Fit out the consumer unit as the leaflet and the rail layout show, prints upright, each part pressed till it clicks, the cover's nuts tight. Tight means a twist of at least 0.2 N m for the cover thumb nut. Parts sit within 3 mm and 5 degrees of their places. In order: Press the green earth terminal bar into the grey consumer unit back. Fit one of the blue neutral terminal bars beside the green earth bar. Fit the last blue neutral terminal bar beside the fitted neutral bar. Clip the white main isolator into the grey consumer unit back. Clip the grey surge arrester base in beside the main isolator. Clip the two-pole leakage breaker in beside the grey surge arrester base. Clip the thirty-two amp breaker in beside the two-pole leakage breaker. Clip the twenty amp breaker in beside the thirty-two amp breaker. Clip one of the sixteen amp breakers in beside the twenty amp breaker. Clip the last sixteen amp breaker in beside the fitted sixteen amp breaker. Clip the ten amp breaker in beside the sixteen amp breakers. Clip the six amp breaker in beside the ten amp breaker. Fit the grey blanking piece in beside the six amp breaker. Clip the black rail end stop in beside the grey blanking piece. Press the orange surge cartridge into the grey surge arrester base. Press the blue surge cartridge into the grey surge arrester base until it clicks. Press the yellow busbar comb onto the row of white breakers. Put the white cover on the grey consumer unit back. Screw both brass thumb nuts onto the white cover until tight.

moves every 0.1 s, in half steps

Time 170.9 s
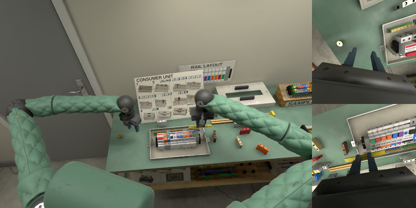C547 R540718402500600500400500497021e638672323 L446724407500600500588500453043e321656394

R394500433e470508555 L377504528500424500500e401516426
R409504443500500500500e471508551 L393516524500434500500e418518434
R430514457 L418534516500450502500e448524455
R457532472 L449550511500466502500e472528475
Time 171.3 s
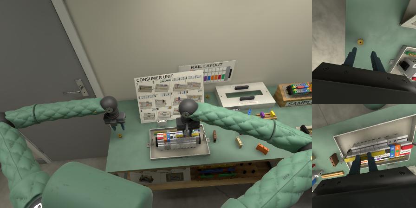C547 R519720389500600500400500496021e633673332 L422729413500600500600500503043e303660378

R479544484 L473554507500482500500e491526491
R497540494 L492542501500494500500
R500522498 L498522498
R500510496
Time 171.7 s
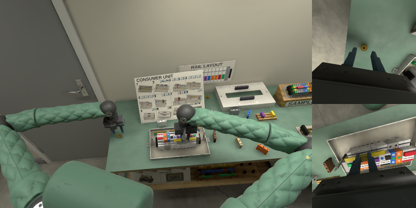C547 R518727388500600500400500496021e632677334 L420737413500600500600500508043e300664376

hold
L502496498
hold
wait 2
R502498498 L502498496
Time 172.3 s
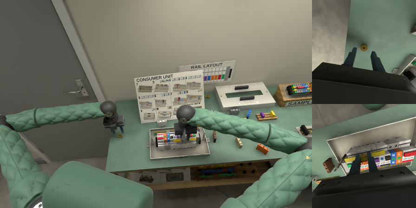C547 R518728388500600500400500496021e631677334 L420738413500600500600500508043e300664376

R504498498 L504498496
hold
L502496498
hold
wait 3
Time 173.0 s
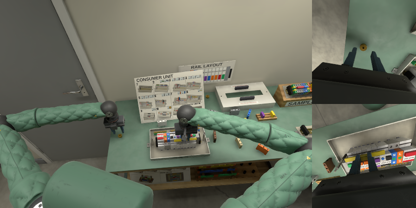C547 R518728388500600500400500496021e632677334 L420738413500600500600500508043e301664377

hold
R500508496
R498518496
R500526496
R500526498
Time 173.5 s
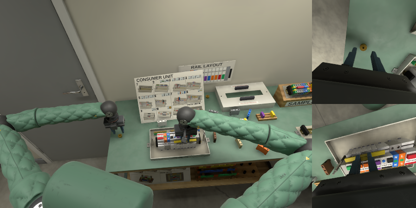C547 R518731388500600500400500496021e632679333 L420738413500600500600500508043e301664377

R500526498
R500524498
R500528496
R502532496
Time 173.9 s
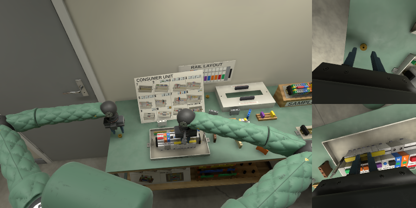C547 R518734388500600500400500496021e632681333 L420737413500600500600500508043e301664377

R502534496
R502532496498500500500
R502522496
R502512496
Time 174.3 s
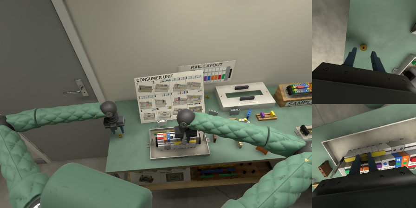C547 R518734388500600501400500496021e632681333 L420738413500600500600500508043e301664377

R502502496
R502494496
R500492496
hold
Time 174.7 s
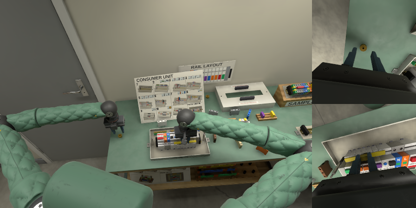C547 R518734388500600501400500496021e632681333 L420738414500600500600500508043e301664377

hold
hold
R502492496498500500511
hold
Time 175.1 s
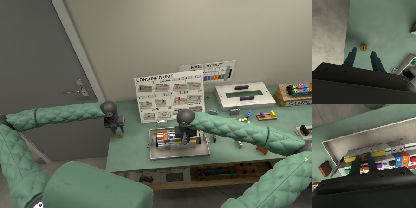C547 R518734388500600501400500496024e632681333 L420738413500600500600500508043e301664377

hold
hold
R500498498
R500486498
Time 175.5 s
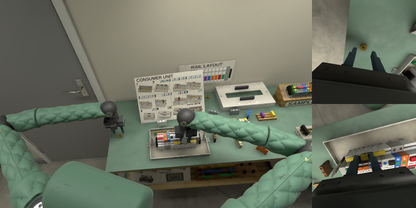C547 R518733388500600500400500496032e632681333 L420738413500600500600500508043e301664377

R500472500
R504458500500498500500
R510454503500496500504e500478502
R527468515500490500500e505482492
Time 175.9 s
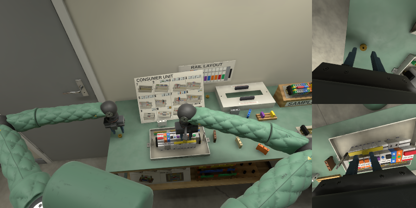C547 R520725389500600500400500493036e632677333 L420738413500600500600500508043e301664377

R545486529500482500500e514492479
R572498545500472500500
R593498559500462500500
R602498566500458500500
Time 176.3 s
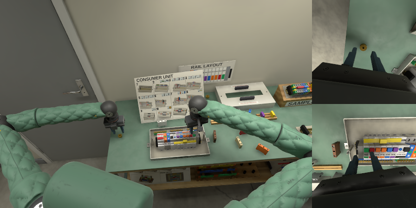C547 R535724400500600499404500471036e636675326 L420738413500600500600500508043e301664377

R606498569502456500500
R610498571502456500500
R608498571500456500500e505496488
R608498571500454498500e502492496 L500498498
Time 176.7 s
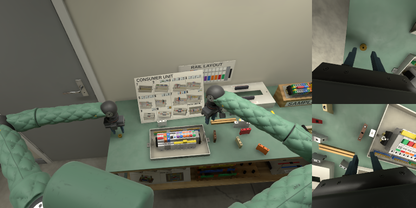C547 R559724416499600499419499442036e640675320 L420737413500600500600500508043e301664377

R606498571502454498500
R607498573502454500500
R605494573502456500500
R607496573502456498500
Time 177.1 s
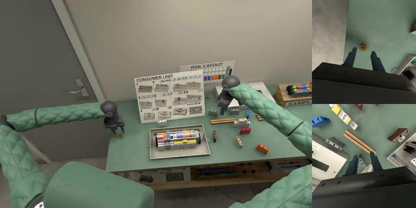C547 R579724430499600499439499421036e640674319 L421738413500600500600500508043e301664377

R607496573502454498500
R604496570502454498500
R605496573500454498500e475496548
R605496573500456498500e473494554
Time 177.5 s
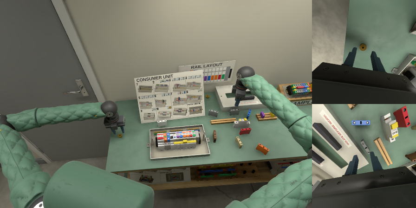C547 R605724448500600499473499404036e638674324 L421737413500600500600500508043e301664377

R602496570502458500500 Le505502507
R592498563502460500500
R575492556502466498500
R553498535502476498500
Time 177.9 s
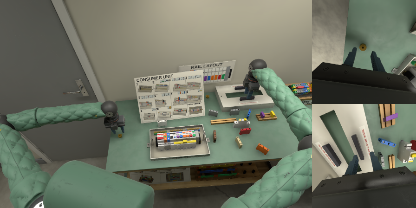C547 R624725461499600499499499400036e633672333 L421738413500600500600500508043e301664377

R532496523502484498500
R513498511
R502502504
hold
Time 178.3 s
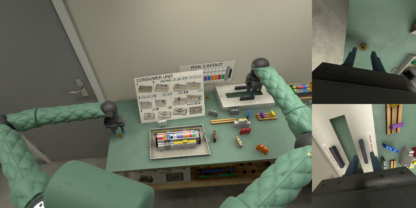C547 R627725463500600500504500400036e631672336 L421738413500600500600500508043e301664377

hold
hold
hold
R496496498
R494496497
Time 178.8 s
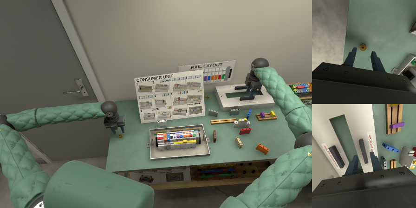C547 R626725463500600500504500400036e631672336 L421738413500600500600500508043e301664377

hold
hold
hold
R496504500
R494514499
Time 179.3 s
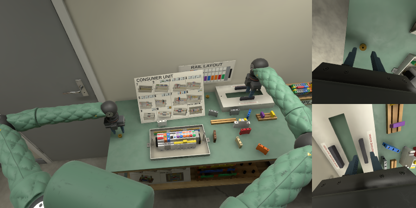C547 R626727464500600500504500400036e631672336 L421738413500600500600500508043e301664377

R494534499500498500500
R496548498
R496544498
R498524498500500500464
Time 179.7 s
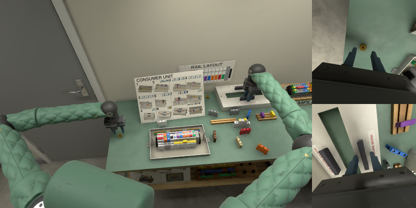C547 R625736464500600500505500400036e630676336 L421738413500600500600500508043e301664377

R498506498
hold
hold
hold
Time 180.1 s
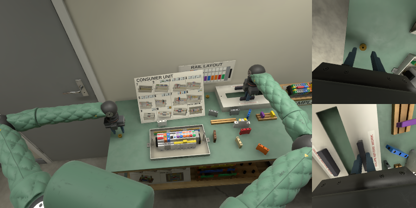C547 R625736464500600500505500400013e630676336 L421738413500600500600500508043e301664377

hold
R498494498
R499486492
R499470486
R498438484
R496406480
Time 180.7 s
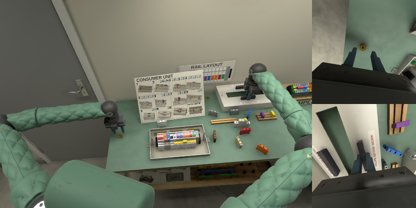C547 R626733462500600499505499400013e632674334 L421738413500600500600500508043e301664377

R493392469
R490400455
R483424430
R477452407
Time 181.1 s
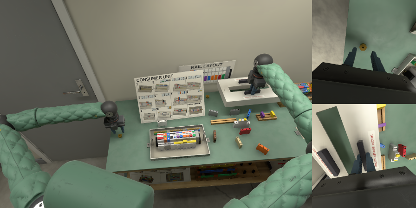C547 R624712452500600500505500400013e637668325 L421738413500600500600500508043e301664377

R472478391
R467490386
R452496393
R433496403
